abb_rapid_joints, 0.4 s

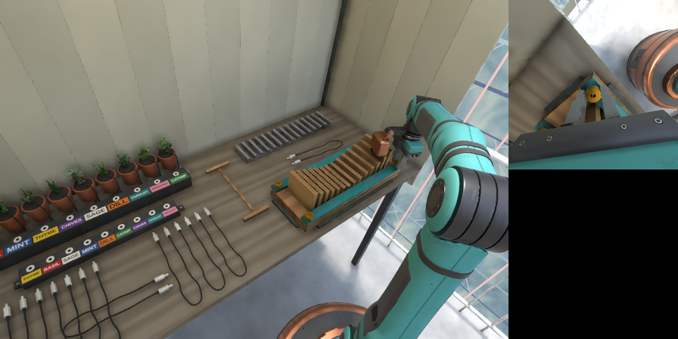R joints 41 3 106 0 70 -115, 521 -403 68, 0 0 -100, -96 27 0, 26. Base. Camera -26 397 805, 66 -27 -70, -36 -93 3
MoveAbsJ [41.2,3.1,106.3,0.2,70.3,-115.4], vmax, fine, tool0;
g_MoveTo 26.2;
Set_base [0.0,0.0,0.0];

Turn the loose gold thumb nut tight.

MoveAbsJ [41.1,3.2,106.3,0.0,70.5,-64.7], vmax, fine, tool0;
g_MoveTo 0.0;
Set_base [0.1,0.2,0.0];
